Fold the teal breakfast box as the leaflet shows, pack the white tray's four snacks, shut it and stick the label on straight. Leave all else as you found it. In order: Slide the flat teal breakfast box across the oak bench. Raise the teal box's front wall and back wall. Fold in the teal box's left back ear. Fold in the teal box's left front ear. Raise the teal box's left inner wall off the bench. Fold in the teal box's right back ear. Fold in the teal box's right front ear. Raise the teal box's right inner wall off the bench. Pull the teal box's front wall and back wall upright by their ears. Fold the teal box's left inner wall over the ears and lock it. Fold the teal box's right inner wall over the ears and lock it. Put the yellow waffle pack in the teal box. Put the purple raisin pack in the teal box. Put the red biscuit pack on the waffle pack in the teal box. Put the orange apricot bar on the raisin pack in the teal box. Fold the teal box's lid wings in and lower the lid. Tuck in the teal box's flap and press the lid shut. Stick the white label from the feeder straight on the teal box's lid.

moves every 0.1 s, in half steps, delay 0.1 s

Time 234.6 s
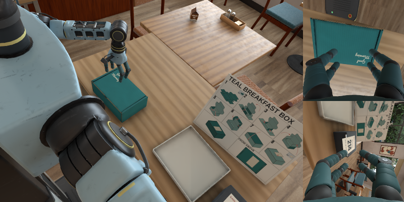C553 R569685264571542556533409526026t518479631i519521631m481521631r481479631e527585231 L476679425494600494423499564067t519540631i519458631m481459631r481541631e403627424

R524568517505500493500 Lt500489500i500512500m500511500r500488500
R529578522507500491500 Lt500495500i500511500m500505500r500495500
R533570527505502493500e517588555 Lt500495500i500505500m500505500r500495500
R534550531503502494500 Lt500498499i500503499r500497499
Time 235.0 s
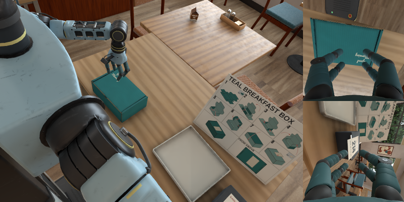C553 R574697267573536559528407522026t518479631i519521631m481521631r481479631e531603239 L477679425494600494423499564041t519529631i519471632m481471631r481529631e403627424

R536528533 Lt500492499i500508498m500510498r500489498
R534514531 Lt500497499i500505499m500504499r500496499
R529508524 Lt500501500i500501500m500501500r500500501
R520504517 Lt500503501m500497501r500504501
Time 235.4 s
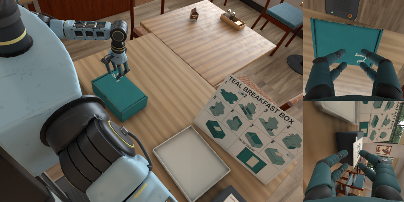C553 R580702272574534559527406521026t518479631i519521631m481521631r481479631e533607243 L477679425494600494423499564031t519523631i519476630m481477630r481522630e403627424

R513502510
hold
R500498502
hold
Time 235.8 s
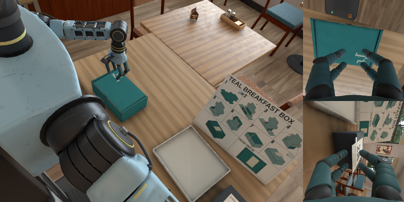C553 R583703274574534558527406522026t518479631i519521631m481521631r481479631e533608244 L477679425494600494423499564035t519526631i519475631m481474631r481526631e403627424

hold
hold
Rt500504500i500495500m500496500r500505500
hold
Rt500504500m500496500r500505500
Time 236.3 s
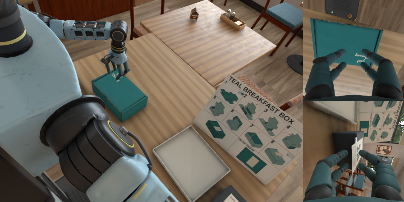C553 R583703274574534558527406522023t518481631i519519631m481519631r481481631e533608244 L477679425494600494423499564035t519526631i519475631m481474631r481526631e403627424

Rt500504500i500495500m500496500r500505500
Rt500504500i500495500m500496500r500505500
Rt500504500m500496500r500505500
Rt500504500i500495500m500496500r500505500
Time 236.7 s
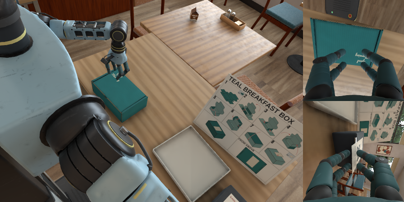C553 R583703274574534558527406522011t518486631i519513631m481514631r481487631e533608244 L477679425494600494423499564035t519526631i519475631m481474631r481526631e403627424

Rt500504500i500495500m500496500r500505500
Rt500504500i500495500m500496500r500505500
Rt500504500i500495500m500496500r500505500
Rt500504500i500495500m500496500r500505500
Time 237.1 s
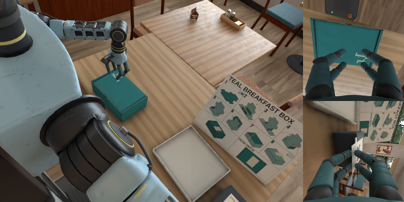C553 R583703274574534558527406522002t518490631i519509631m481510631r481492631e533608244 L477679425494600494423499564035t519526631i519475631m481474631r481526631e403627424

Rt500504500i500500499m500496500
Rt500501500i500498499m500499500r500502499
Rt500503498i500493496m500494497r500507496
Rt500505497i500488495m500490495r500510494
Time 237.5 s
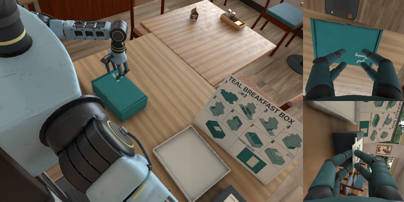C553 R583703274574534558527406522000t518493631i519509631m481509631r481493632e533608244 L476679425494600494423499564035t519526631i519475631m481474631r481526631e403627424

Rr500510495
Rm500491496
Rt500504498
hold
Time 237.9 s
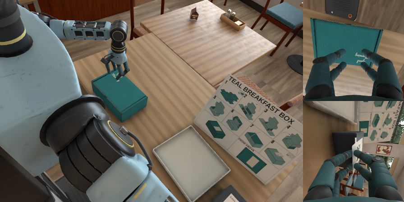C553 R583703274574534558527406521000t518494630i519507631m481508631r481494631e533608244 L477679425494600494423499564035t519526631i519475631m481474631r481526631e403627424

hold
hold
hold
R498496500
R498488500
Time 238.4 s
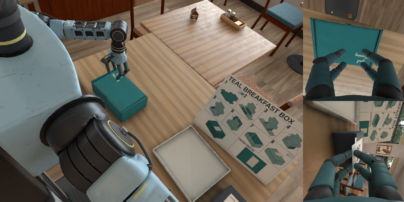C553 R583703274574534558527406521000t518494630i519507631m481508630r481494631e533608244 L477679425494600494423499564035t519526631i519475631m481474631r481526631e403627424

R498476500
R496460499
R494442497
R491424495
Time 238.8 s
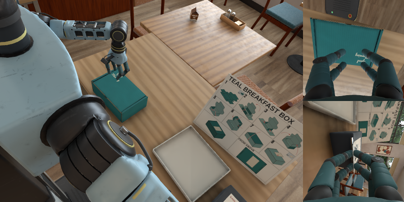C553 R583700274574535558527406522000t518494630i519506630m481507630r481495630e533605242 L477679425494600494423499564035t519526631i519475631m481474631r481526631e403627424

R483412494
R470402496
R451412520502496498500
R429436561502494498500
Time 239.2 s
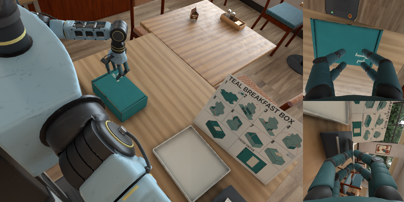C553 R580686273574535557527406522000t518494630i519506630m481508630r481495630e531591234 L476679424494600494423499564035t519526631i519475631m481474631r481526631e403627424

R412462601502492498500
R402482624
R401492632502492498500
R399498634502492500500
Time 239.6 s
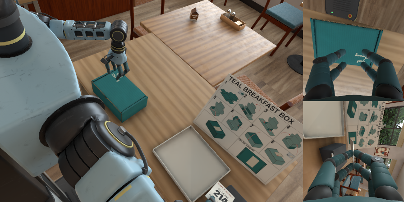C553 R567678287572535560526406522000t518494630i519506630m481508630r481495630e528586232 L476679425494600494423499564035t519526631i519475631m481474631r481526631e403627424

R399500634500492500500
R399498634500492500500e531572553
R399498632500492500500
R399498632500492500500
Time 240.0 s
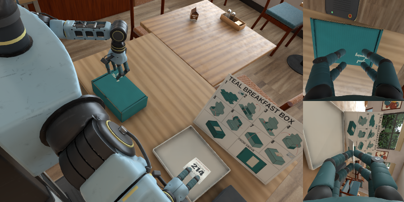C553 R548678313570534563525406523000t518494630i519506630m481508630r481495630e534599240 L476679425494600494423499564035t519526631i519475631m481474631r481526631e403627424

R399500632500492500500
R399498634500492500500
R399498632500492500500e498596603
R399498632500492500500e489592612
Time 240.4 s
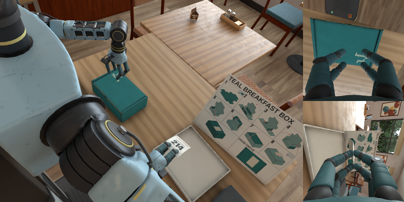C553 R534678333568534565524406524000t518494630i519506630m481508630r481495630e536612251 L477679425494600494423499564035t519526631i519475631m481474631r481526631e403627424

R399498632500492500500e476588618
R399498632500492502500e464582618
R399498632500492502500e452572619
R399498632502492502500e441562619
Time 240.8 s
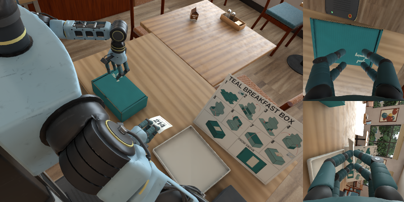C553 R517678356565534568523406525000t518494630i519506630m481508630r481495630e532628271 L476679425494600494423499564035t519526631i519475631m481474631r481526631e403627424

R402498628502492500500e434552616
R404498624500492500500e431540610
R419498606500492500500e437528592
R439498578e450516568
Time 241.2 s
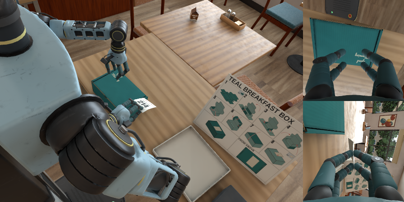C553 R500678378563534570522406525000t518494630i519506630m481508630r481495630e521638291 L476679425494600494423499564035t519526631i519475631m481474631r481526631e403627424

R463498547
R481498520
hold
hold
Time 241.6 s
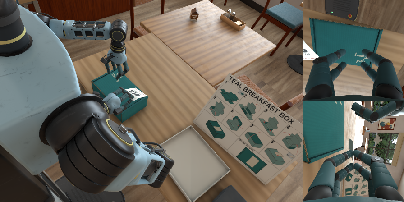C553 R492677390561534572521406526000t518494630i519506630m481508630r481495630e514640301 L476679425494600494423499564035t519526631i519475631m481474631r481526631e403627424

R500500498
hold
R500500498 B500503498
B499513494
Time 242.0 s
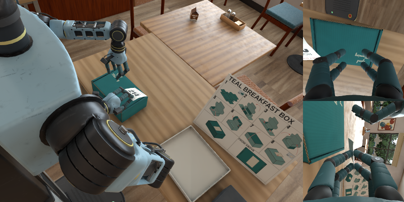C553 R492678390561534572522406526000t518494630i519506630m481508630r481495630e514640301 L476679425494600494423499564035t519526631i519475631m481474631r481526631e403627425

B497527487
B496540480
B496549476
B496553474
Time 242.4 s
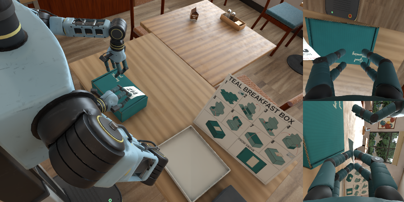C553 R488678393563534570523406525000t518494630i519506630m481508630r481495630e506640305 L474679429493600494426499567035t519526631i519475631m481474631r481526631e400627432

Rr500507497 B496552474
B496546477
B497536482
B498523488
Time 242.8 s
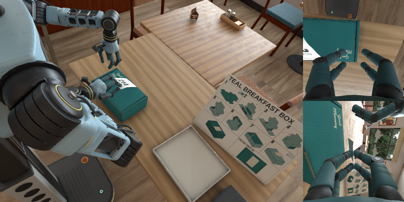C553 R478678406568534565524406524000t518494630i519506630m481507630r481495630e491640315 L466680443494600494431500572035t519526631i519475631m481474631r481526631e394627449

L501498492500500500500
hold
hold
hold
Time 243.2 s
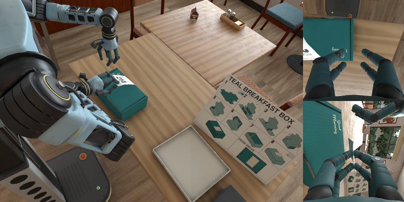C553 R476678409569534564525406523000t518494630i519506630m481507630r481495630e487640317 L464680445493600494432500574035t519526631i519475631m481474631r481526631e392627454

hold
hold
L498498500
hold
